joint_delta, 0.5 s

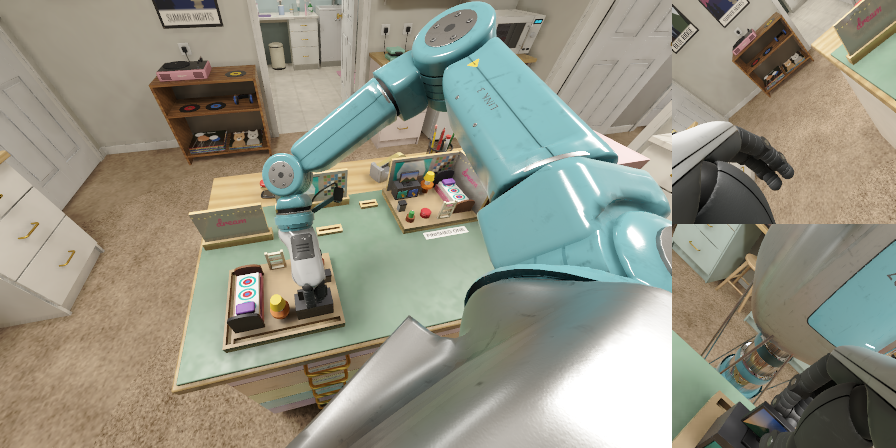R joints -63 140 47 113 140 -61 -110, 318 -171 103, -3 5 -100, -86 50 5, 3, tips 16 37 124, 24 55 126, 7 55 125. L joints 115 85 -106 133 74 -58 33, 418 299 196, 0 -1 -100, -94 35 -1, 60, tips 15 -9 125, 24 -84 125, 7 -84 125. Torso joints 319. Base. Head -42 47. Camera 123 -53 534, 51 -46 -73, -67 -74 0

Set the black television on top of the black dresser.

R500500500500500500500514t500493500i500508500m500507500 L500500500500500500500499t500499500i500501500m500501500
